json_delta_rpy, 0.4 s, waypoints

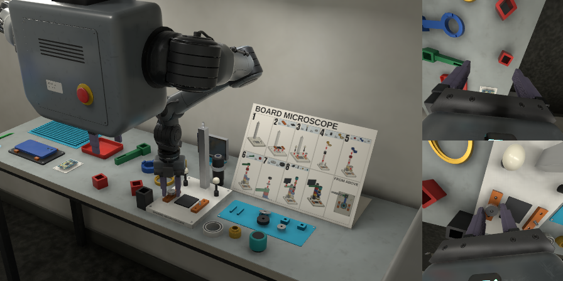R 314 58 37, 0 0 -100, 50 -86 0, 34. L 315 326 139, 0 0 -100, -100 3 0, 94. Base. Camera -789 -844 914, 74 50 -44, 55 -83 -2

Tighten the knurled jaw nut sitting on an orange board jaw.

{"right": {"position": {"x": 4.1, "y": -2.4, "z": 0.3}, "rotation": {"roll": -0.1, "pitch": 0.1, "yaw": 52.7}}, "left": {"position": {"x": 0.1, "y": 0.0, "z": 0.1}}, "base": {"forward": 0.1, "left": 0.1, "turn_left": 0.0}}
